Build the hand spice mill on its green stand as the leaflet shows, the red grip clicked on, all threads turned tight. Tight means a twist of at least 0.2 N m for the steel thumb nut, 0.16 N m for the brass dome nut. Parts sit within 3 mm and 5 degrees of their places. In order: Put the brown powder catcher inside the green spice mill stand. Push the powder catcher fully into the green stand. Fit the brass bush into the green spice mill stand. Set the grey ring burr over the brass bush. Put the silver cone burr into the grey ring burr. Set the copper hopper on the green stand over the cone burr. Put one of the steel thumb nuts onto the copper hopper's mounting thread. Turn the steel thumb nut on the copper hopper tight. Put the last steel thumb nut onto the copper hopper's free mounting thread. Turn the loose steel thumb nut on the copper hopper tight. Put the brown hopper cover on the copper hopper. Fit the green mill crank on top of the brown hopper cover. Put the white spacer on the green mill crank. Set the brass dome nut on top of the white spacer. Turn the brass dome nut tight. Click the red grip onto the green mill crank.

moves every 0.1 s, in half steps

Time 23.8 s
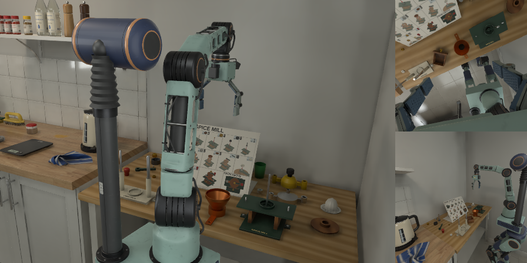C516 R522565543500600499582499443138e493519463

hold
R500496500
R500484500e500484500
R500468500e500466500
R500454500e500456500
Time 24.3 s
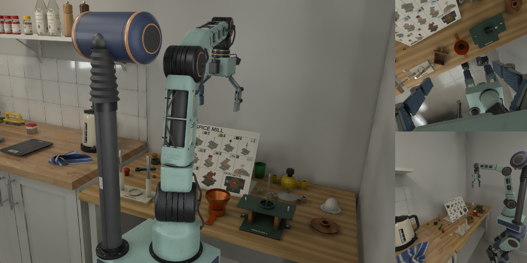C516 R522560543500600499582499443138e493515464

R500448500e501458503
R500450500e501458503
R500458500e500458500
R500462500e500460500
R500462500e500460500
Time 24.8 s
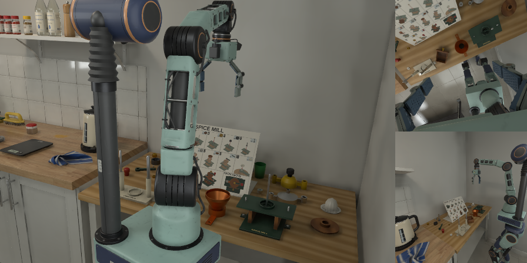C516 R522547543500600499582499443138e493504464

R500460500e500460500
R500462500e500460500
R500470500e499460497
R500486500e499472496
hold
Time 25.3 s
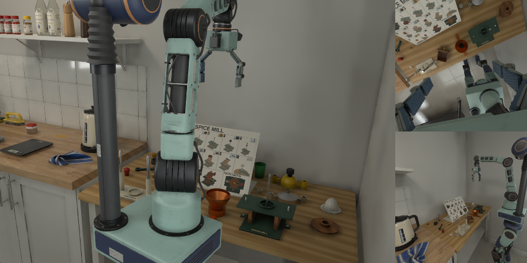C516 R522540543500600499582499443138e493493463

hold
hold
hold
hold
B500502501
B501505502
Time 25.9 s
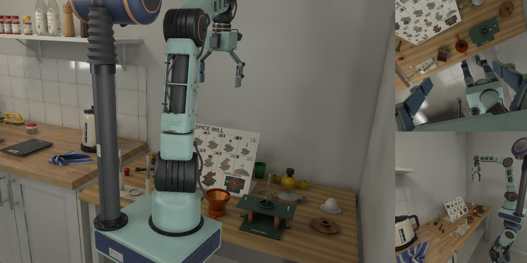C516 R521540543500600499582500443138e493494464

B502509503
B503514505
B504518506
B504522508
B505525509
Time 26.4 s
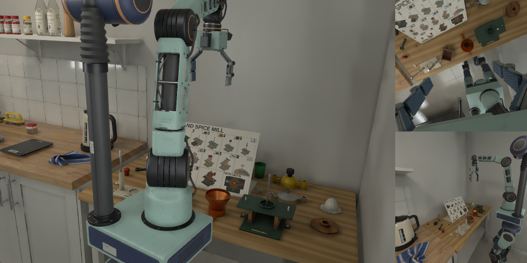C516 R512540551500600499583500445138e487494470

B506528510
B506530511
B506533512
B507534512
B507537513
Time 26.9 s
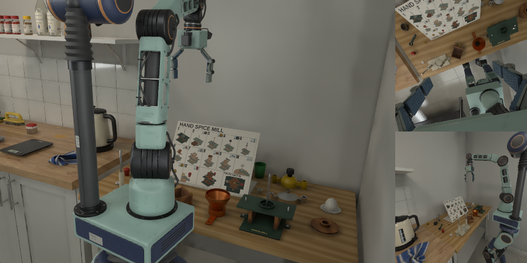C516 R495540564500600500586500449138e473494482

B507537513
B507538514
B508538514
B508537513
B507536512
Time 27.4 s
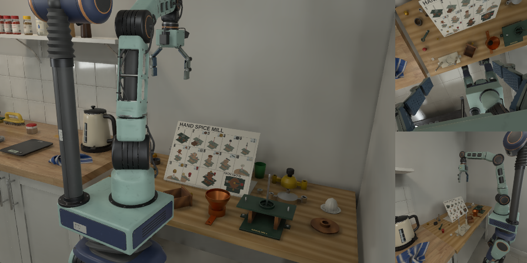C516 R473540580500600499588499453138e456494496

B506534512
B506533512
B506530511
B506528510
B505524509
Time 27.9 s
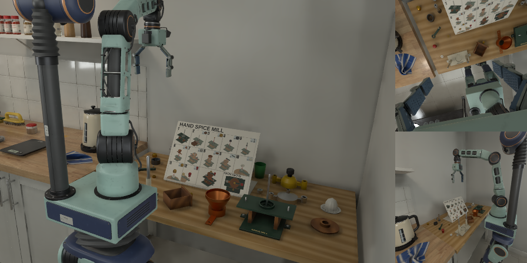C516 R455540591500600499590499457138e441494507

B504521507
B503517506
B503513505
B502509503
B501505502
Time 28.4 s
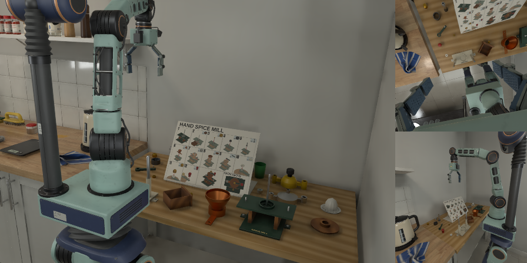C516 R447540596500600499591499458138e434494513

hold
hold
hold
hold
hold
R513522494500504500500
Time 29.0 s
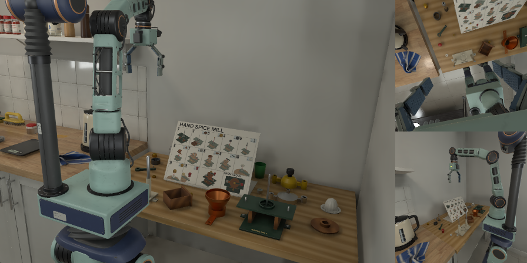C516 R447540596500600499591499459138e433494513

R525548487499510502500
R538572481499514502500
R547590477499516502500
R555604474499520502500
R559608473499522502487
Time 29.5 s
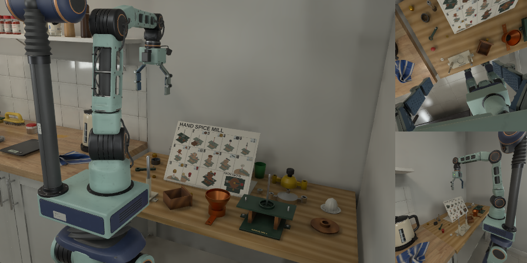C516 R456558592499600499586501449138e435493507

R560610471499522502500
R558612470497522501460
R555606474497520501500
R554602476497518501460
R552598475499518502463
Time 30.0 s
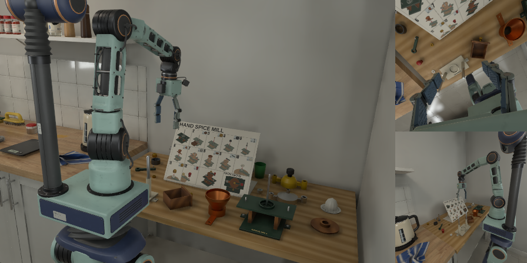C516 R473591583495600497573501431093e437493511

R550592476499518502460
R545586477497518501467
R543582478497516501478
R545586479497516501500
R550592476497518501500
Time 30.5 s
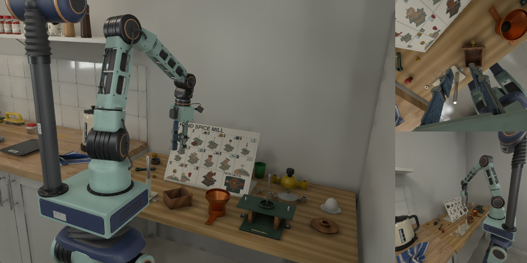C516 R485615577492600496560502420042e442497525

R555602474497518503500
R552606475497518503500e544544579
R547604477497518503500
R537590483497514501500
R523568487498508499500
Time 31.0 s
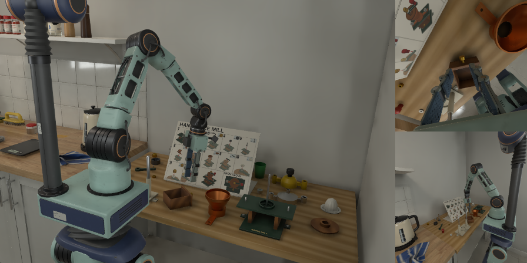C516 R499643570487599494547501411042e455509545

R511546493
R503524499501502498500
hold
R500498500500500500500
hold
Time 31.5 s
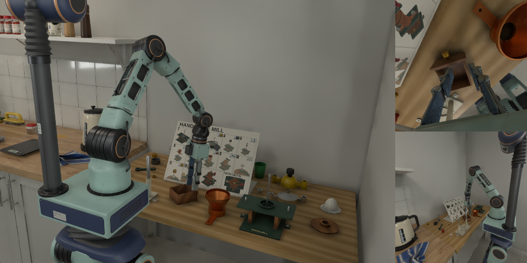C516 R500649569488599494545500411042e458513548

hold
R509494518501496496500
R516488535504494495500
R522482549503490497500
R524480554500488500500
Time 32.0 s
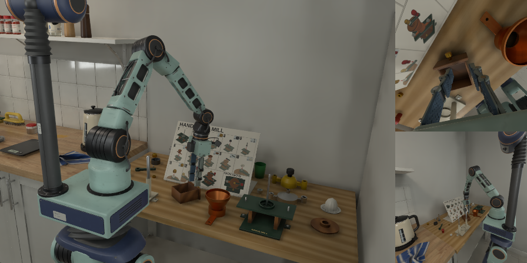C516 R503647576490599495549500413042e458513549

R523492552497490501500
R518508542497492503500
R510520522
R504524508
R500516500502500501500
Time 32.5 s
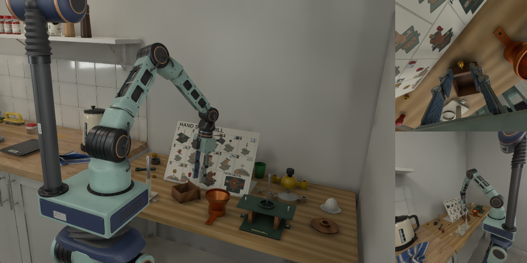C516 R507649585489599492554499416042e461520555

R500506500
hold
hold
R500518500
R501536498500502500500
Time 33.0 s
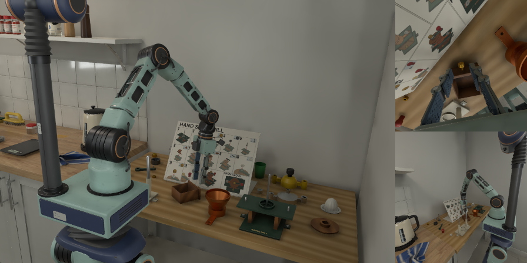C516 R507651585489599493554500416042e462521556

R501546498500504500500
R501544498500504500500
R498540499500504500500
R500534500500504500500
R500520500
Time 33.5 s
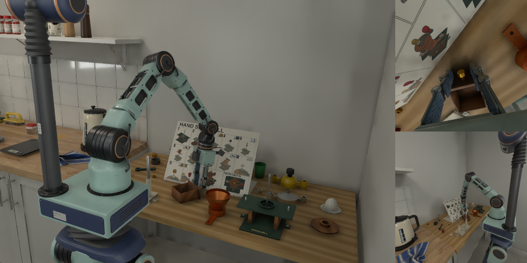C516 R507663584488599493551500414042e466527560

hold
hold
R500498500500500500460
R500500500500500500460
R500500500500500500460
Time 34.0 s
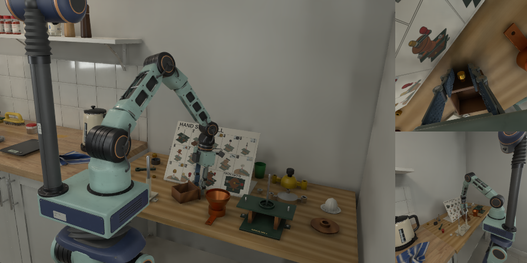C516 R507663585488599493551500414037e466527560

R500500500500500500463
hold
hold
hold
hold
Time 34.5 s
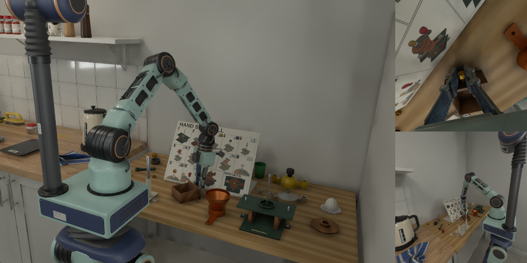C516 R507663585488599493551500414016e466528560

R501478498
R500456494500504500500
R497440470501516498500
R494434441501532496500
R493434412503548497500
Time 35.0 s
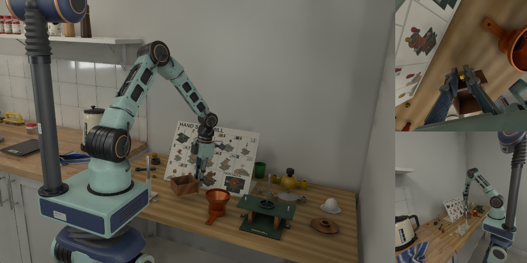C516 R507652578489599496540500408016e462517553

R495442391503560499500e473436428
R499452380502566501500e477446427
R502456377502570501500e480452426
R509460377502572501500e487460431
R517464375501574503500
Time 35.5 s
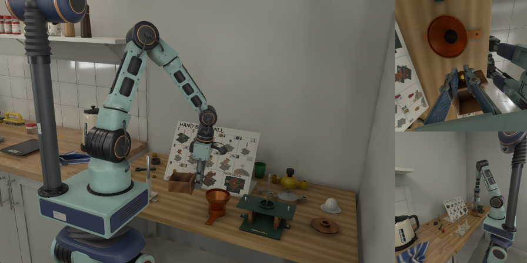C516 R507637543492599508471505404016e456502531

R527470376499574504500
R534476375497578503500
R541482379496580505500
R553490381496582505500
R566502387497582503500
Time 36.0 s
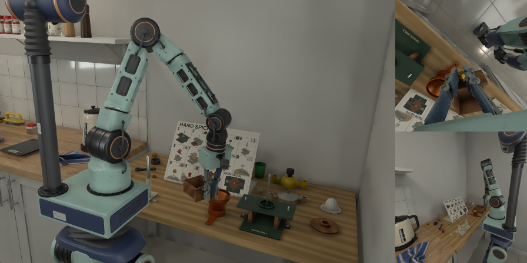C516 R518632510495599512413502451016e461500522

R578512395497584503500
R591528414497582501500
R600544438499578497500
R606560459499572496500
R604568479502562494500
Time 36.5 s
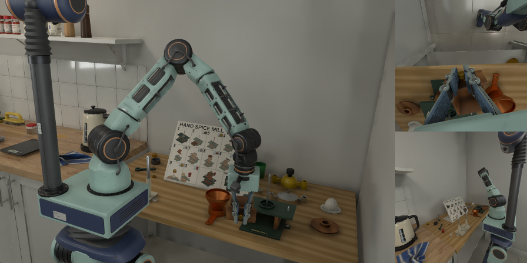C516 R541641491502599512402500517016e487516526

R583574496502546494500
R556576501502530494500e556564508
R530564504501514496500
R510546503
R501522504501500498500
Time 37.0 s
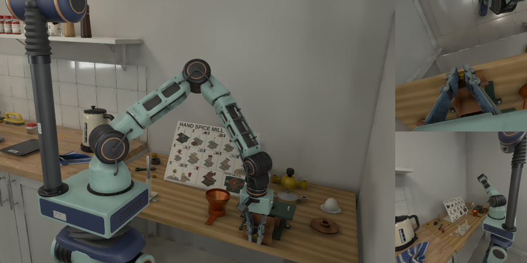C516 R554659490508599512409502541016e501532527

R499506504
hold
hold
R499500510
R497500516
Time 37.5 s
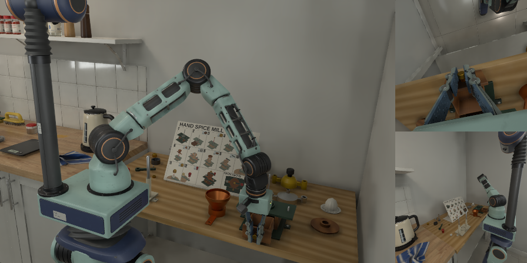C516 R554660492508599512409502542016e501532528

R499500516
R503500516
R508500520
R512500529
R519500550
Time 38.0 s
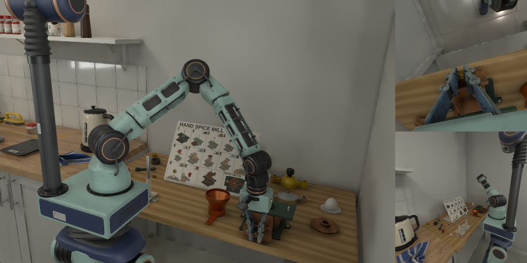C516 R556660495508599511409503542017e500532530

R525500571502498501500
R528502589
R532502609
R500500506500500500500 B500500500
hold
